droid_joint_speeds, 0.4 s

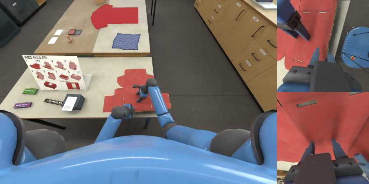R joints -17 11 91 23 -96 108, 480 3 819, -2 41 -91, -100 -5 0, 59. L joints -29 -21 128 6 -79 -62, 354 41 851, 37 -31 -88, -93 -5 -37, 26. Torso joints 674. Base. Head 0 60. Camera 95 0 1583, 50 0 -87, 0 -100 0

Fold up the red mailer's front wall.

[0.00, 0.00, 0.00, 0.00, 0.00, 0.00, 0.36, 0.03, 0.01, -0.02, 0.08, -0.08, 0.00, 1.00, 0.000, 0.000, 0.000, 0.000, 0.00, 0.00]
